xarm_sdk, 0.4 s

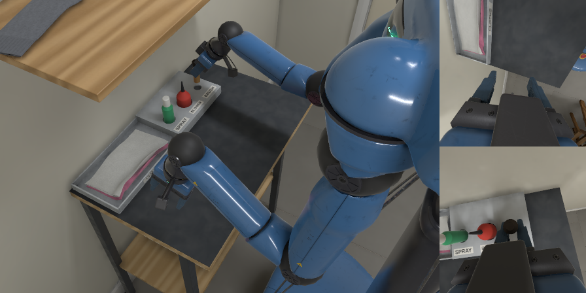R 682 -314 891, 57 -1 -82, -2 -100 0, 21. L 475 166 930, 33 -1 -94, -94 2 -33, 69. Base. Camera 65 608 1794, 33 -56 -76, -88 -48 -2
right.set_servo_cartesian([681.6, -313.7, 890.8, -179.9, -35.1, -1.4])
right.set_gripper_position(186)
left.set_servo_cartesian([475.4, 166.3, 930.4, -160.6, -0.1, -91.4])
left.set_gripper_position(622)
base.move(0.0, 0.0, 0.0)

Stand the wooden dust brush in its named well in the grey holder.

right.set_servo_cartesian([682.1, -313.8, 847.7, -180.0, -35.1, -1.4])
right.set_gripper_position(97)
left.set_servo_cartesian([475.4, 166.2, 930.4, -160.6, -0.1, -91.4])
base.move(0.0, -0.1, 0.0)
